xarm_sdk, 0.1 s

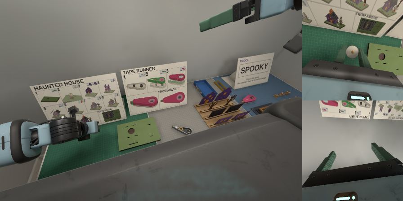R 364 -280 551, 83 25 -50, -34 94 -8, 110. L 414 189 114, 46 -6 -88, -8 -100 3, 35. Base. Camera 97 -21 623, 62 -18 -76, -28 -96 0
right.set_servo_cartesian([364.3, -280.3, 551.3, -170.3, 59.7, -151.8])
right.set_gripper_position(850)
left.set_servo_cartesian([414.4, 188.8, 113.9, 178.2, -27.8, -3.9])
left.set_gripper_position(273)
base.move(0.0, 0.0, 0.0)

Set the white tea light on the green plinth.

right.set_servo_cartesian([364.3, -280.4, 551.3, -170.4, 59.7, -151.8])
left.set_servo_cartesian([410.6, 133.1, 113.4, 177.9, -28.2, -11.1])
left.set_gripper_position(0)
